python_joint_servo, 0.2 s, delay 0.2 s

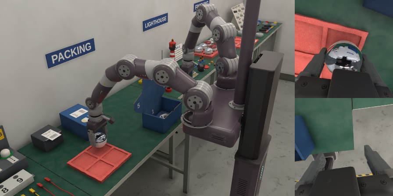R joints 30 20 31 103 0 25 -31, 365 -365 164, 1 -1 -100, 2 -100 1, 94. L joints 12 56 20 66 -1 37 -10, 541 292 70, 0 1 -100, 2 -100 -1, 79. Torso joints 771. Base. Camera -308 1108 911, 49 -73 -47, -84 -54 -3
right.servo_j([0.529, 0.345, 0.544, 1.803, -0.001, 0.439, -0.548])
right.gripper.move(0.094)
left.servo_j([0.209, 0.977, 0.351, 1.152, -0.011, 0.654, -0.183])
left.gripper.move(0.079)
torso.move(0.771)
base.move(0.000, 0.000, 0.000)

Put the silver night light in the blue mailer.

right.servo_j([0.528, 0.345, 0.544, 1.803, -0.001, 0.439, -0.547])
left.servo_j([0.126, 0.641, 0.477, 1.489, -0.015, 0.529, -0.097])
left.gripper.move(0.076)
